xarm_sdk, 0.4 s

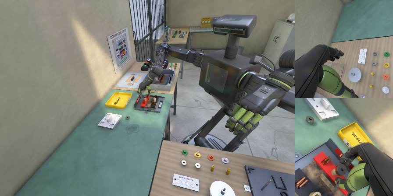R 477 -276 930, 0 1 -100, 95 -32 0, 35, tips 15 22 124, 23 72 126, 6 72 125, -10 40 66, -21 39 59. L 336 372 1172, 0 0 -100, -100 0 0, 96, tips 15 12 123, 21 -106 124, 4 -106 125, -13 -107 122, -28 -104 102. Base. Camera 737 584 1537, -25 -78 -58, -93 36 -8
right.set_servo_cartesian([477.4, -275.7, 930.5, 180.0, -0.3, 71.5])
right.set_gripper_position(312)
right.move_thumb(14.8, 21.9, 124.5)
right.move_index(23.4, 72.1, 125.5)
right.move_middle(5.9, 72.1, 125.1)
right.move_ring(-10.2, 40.4, 66.2)
right.move_little(-21.1, 39.3, 59.5)
left.set_servo_cartesian([336.3, 371.6, 1171.7, 179.9, 0.0, -90.0])
left.set_gripper_position(850)
left.move_thumb(15.1, 12.0, 123.1)
left.move_index(21.1, -105.7, 124.2)
left.move_middle(4.0, -106.2, 125.3)
left.move_ring(-12.5, -106.9, 121.5)
left.move_little(-28.1, -104.4, 102.2)
base.move(0.0, 0.0, 0.0)

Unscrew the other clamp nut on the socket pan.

right.set_servo_cartesian([480.0, -274.1, 928.6, 180.3, -0.1, 22.5])
right.set_gripper_position(311)
right.move_thumb(14.3, 21.6, 124.5)
right.move_index(23.3, 72.0, 125.5)
right.move_middle(5.9, 72.7, 125.0)
right.move_ring(-10.2, 40.4, 66.4)
right.move_little(-20.7, 39.3, 59.5)
left.set_servo_cartesian([336.8, 372.0, 1171.5, 179.9, -0.1, -90.0])
